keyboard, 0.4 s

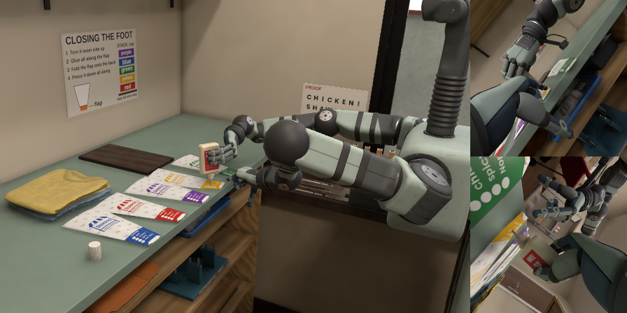R -54 449 1172, -84 25 -49, 50 -2 -87, 23, tips 13 18 105, 17 54 106, 3 53 106, -11 53 103. L 36 534 1145, -37 86 34, 63 50 -59, 61, tips 12 10 103, 13 -89 104, 5 -37 63, -9 -34 55. Base. Camera 1331, 2 35 94, 100 -4 0

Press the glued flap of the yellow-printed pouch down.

R> f3 x15 thumb -1 -1 1 L> a11 f5 w4 x1
